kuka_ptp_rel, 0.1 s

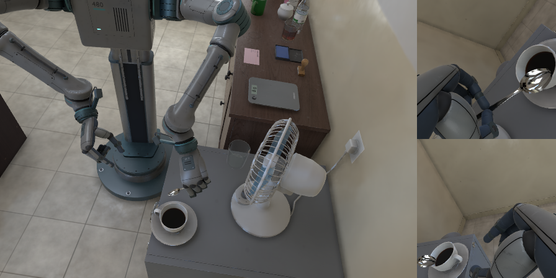R joints 111 26 48 112 -1 49 -9, 573 60 194, 27 78 -57, 93 -37 -6, 20, tips 14 21 122, 15 75 123, 6 36 87, -9 32 78, -18 32 70. L joints 117 41 38 90 45 59 -137, 647 312 153, -2 41 -91, -100 -3 1, 0, tips 18 -38 104, 20 -52 103, 7 -32 73, -8 -29 66, -17 -31 59. Torso joints 775. Camera 1077 251 922, -63 10 -77, 3 99 11

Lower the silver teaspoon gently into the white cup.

L: PTP_REL {A1 -1.41, A2 -3.20, A3 0.01, A4 -3.83, A5 1.06, A6 1.04, A7 -1.47}
